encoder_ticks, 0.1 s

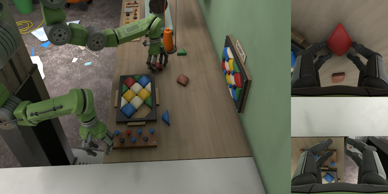R joints 0 -47 49 110 129 135 -60, 320 -195 870, 10 0 -100, -98 -16 -10, 34, tips 18 -25 146, 18 25 147, -18 25 147, -18 -25 147. L joints 36 -8 56 45 150 111 -15, 452 438 800, 9 -6 -99, 54 84 0, 60, tips 18 38 147, 18 -38 146, -18 -30 146, -18 30 146. Torso joints 734. Base. Camera 643 -774 1704, -17 72 -68, 98 17 -6
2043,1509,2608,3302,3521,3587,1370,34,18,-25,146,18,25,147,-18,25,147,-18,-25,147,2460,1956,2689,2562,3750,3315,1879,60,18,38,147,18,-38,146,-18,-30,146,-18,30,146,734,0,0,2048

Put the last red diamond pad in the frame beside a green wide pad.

2043,1509,2608,3302,3521,3587,1370,34,18,-25,146,18,25,147,-18,24,146,-18,-25,147,2458,1947,2709,2568,3738,3339,1870,45,18,33,146,18,-32,146,-18,-32,147,-18,33,147,734,0,0,2048
